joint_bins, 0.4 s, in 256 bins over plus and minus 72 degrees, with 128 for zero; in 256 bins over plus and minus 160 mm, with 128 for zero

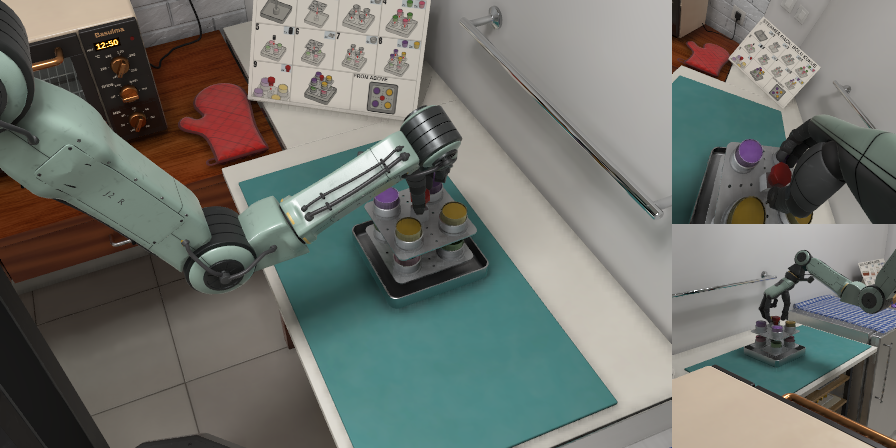R joints -13 22 90 31 -91 -54, 601 241 979, 1 0 -100, 28 96 0, 42, tips 19 26 149, 31 86 150, 8 87 150, -13 49 79. Torso joints 763. Camera 385 -657 1866, 5 69 -72, 99 -13 -6

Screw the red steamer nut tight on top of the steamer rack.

128 148 95 138 104 71 84 128 131 128 128 125 128 128 126 129 128 128 128 128
